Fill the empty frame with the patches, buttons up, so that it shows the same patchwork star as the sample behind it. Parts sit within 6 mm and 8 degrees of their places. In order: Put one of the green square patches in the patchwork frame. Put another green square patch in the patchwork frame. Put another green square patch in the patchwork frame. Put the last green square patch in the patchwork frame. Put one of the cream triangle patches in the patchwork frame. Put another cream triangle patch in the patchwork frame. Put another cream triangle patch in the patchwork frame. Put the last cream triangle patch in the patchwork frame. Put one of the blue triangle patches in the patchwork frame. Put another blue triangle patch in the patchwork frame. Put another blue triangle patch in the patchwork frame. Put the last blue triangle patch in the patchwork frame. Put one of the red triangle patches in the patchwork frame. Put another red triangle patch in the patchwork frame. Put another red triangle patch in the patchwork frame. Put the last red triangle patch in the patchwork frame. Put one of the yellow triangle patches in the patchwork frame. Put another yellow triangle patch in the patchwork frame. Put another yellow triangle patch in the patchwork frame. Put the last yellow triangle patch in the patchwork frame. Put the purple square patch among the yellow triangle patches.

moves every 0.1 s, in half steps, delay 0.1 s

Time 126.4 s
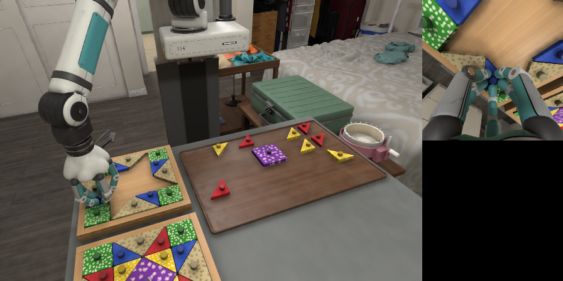C536 R423623365500600500527500404021t500482647i518494647m511515647r489515646l482495646e449495440

R502476502
R504464504
R512460504t500498500i502499500m501501500r499502500l498499501
R532464505t500497500i503499500m502502500
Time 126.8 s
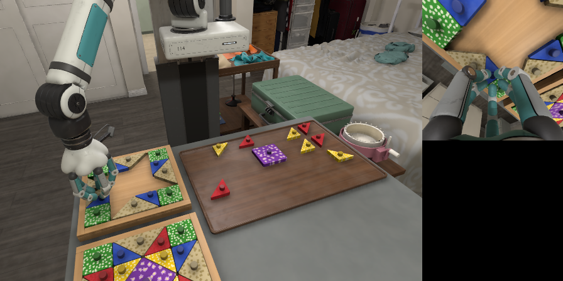C536 R424616366500600500527500404021t500481646i518494647m511515647r489515647l482494646e450490442

R556474508
R582486509m501501500
R602494512l499500500
R612498514
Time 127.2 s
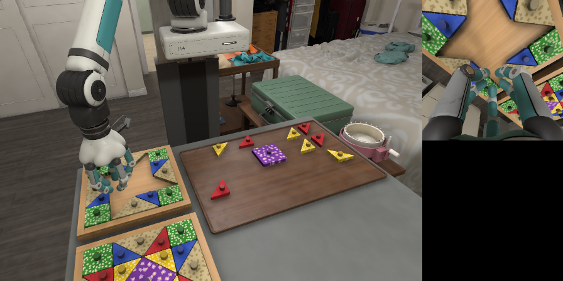C536 R437613367500600500527500404026t500479646i520494647m512517647r488516647l481494647e455485443

R614498514
R614498514
R614498514
R614498514
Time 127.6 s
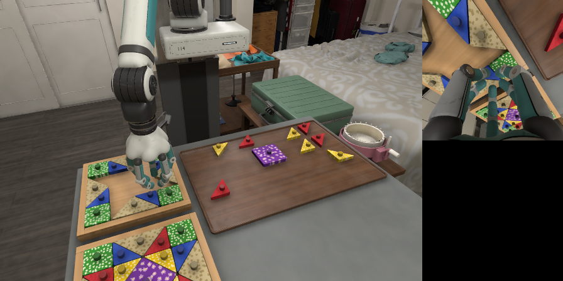C536 R462613370499600500527500404026t500479646i520493647m512517647r488516647l480494647e468480444

R614498514
R614500514
R608498512
R592498511
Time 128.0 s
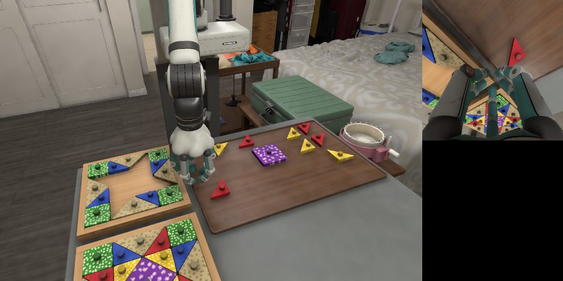C536 R488613373499600500527500404026t500479646i520493647m512517647r488516647l480494647e480478445

R570500510
R542500507
R520500503
R506498500
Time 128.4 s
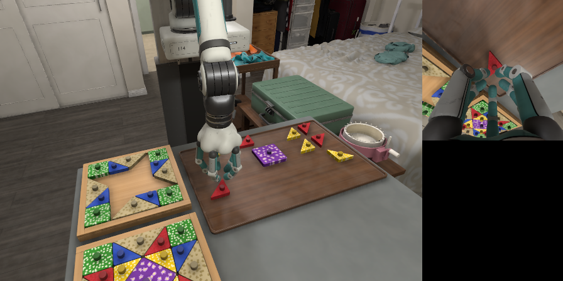C536 R501613374499600500527500404026t500479646i520493647m512517647r488516647l480494647e488478446

hold
R498498502
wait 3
R496498500
hold
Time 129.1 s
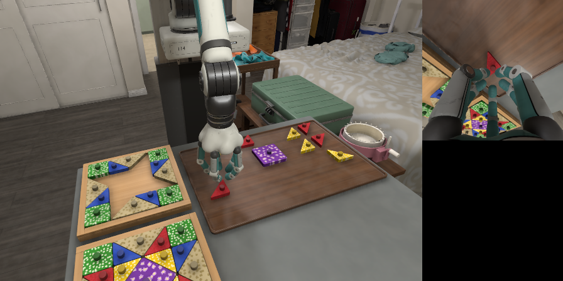C536 R502613374500600500527500404026t500479646i520493647m512517647r488516647l480494647e489479446

hold
R498500502
R498512502
R500528502
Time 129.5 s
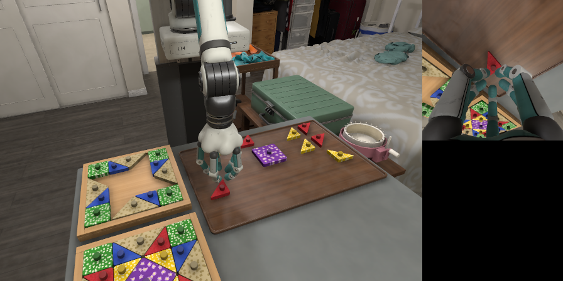C536 R501614374500600500527500404026t500479646i520493647m512517647r488516647l480494647e489479446

R500540502
R500542502
R498536502
R498526502t500502500i498501500m499498500r501499500l502500500
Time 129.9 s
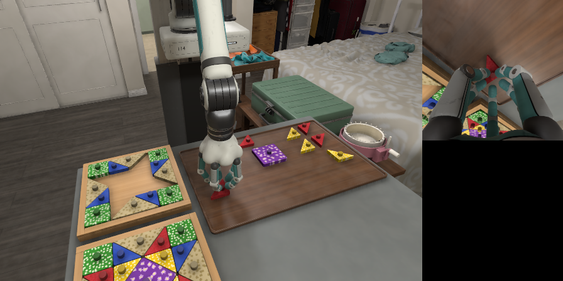C536 R502623374500600500527500404026t500479646i520493647m512517647r488516647l480494647e489484442

R498516502t500505500i495502500m497496500r503496500l505501500
R500506502m497496500l505502500
Rt500505500i495502500m497495500r503496500l506502500
Rt500505500i494502500m497495500r503496500l506502500
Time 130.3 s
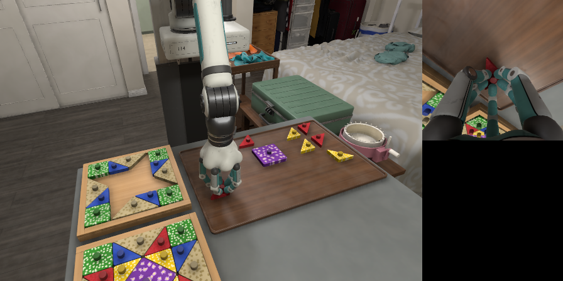C536 R502626374500600500527500404017t500483647i516495647m510514647r490513647l484495647e490486441

Rt500505500i494501500m496495500r503496500l506502500
Rt500505500i494502499m497497499r503495500l506502499
Rt500502499i496501498m498497498r501498499l504501498
Rt500505497i492503495m495493495r504494496l508502495
R498498500t500506496i490503494m494491494r506493494l510503494
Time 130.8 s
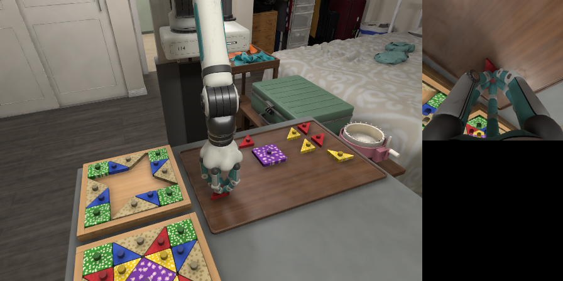C536 R502626374500600500527500404011t500487647i513496648m508511648r492511647l488496648e490486441

R498486500
R498470502r505493495
R496452504l509503495
R490442506i491503495
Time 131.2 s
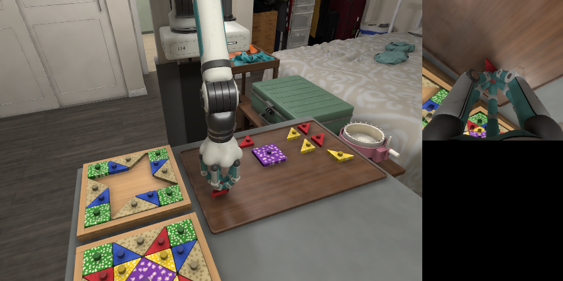C536 R501620374500600500527500404010t500487647i512496647m508510647r493510647l488496647e489482443

R472448513
R451462524
R427480535
R408492545
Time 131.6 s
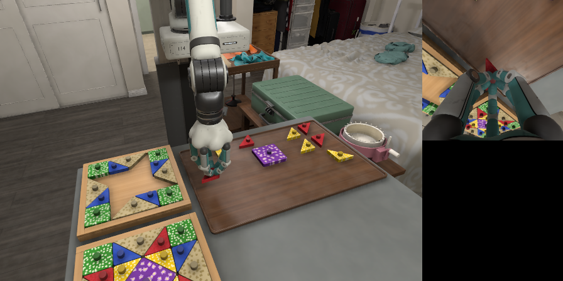C536 R491612379500600500527500404009t500487647i512496647m508510647r493510647l489497647e484474448

R398498548
R396500550
R396500550
R396498552
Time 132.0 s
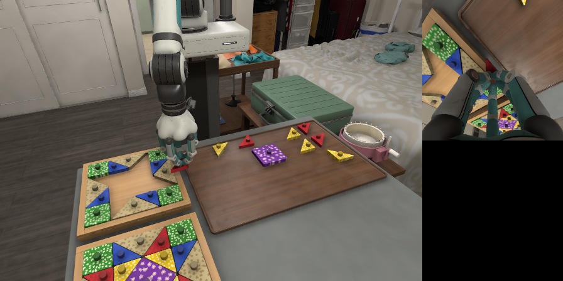C536 R472612388500600500527500404009t500487647i512496647m508510647r493510647l489497647e475470452

R396500550
R400504549
R412508543
R431508536
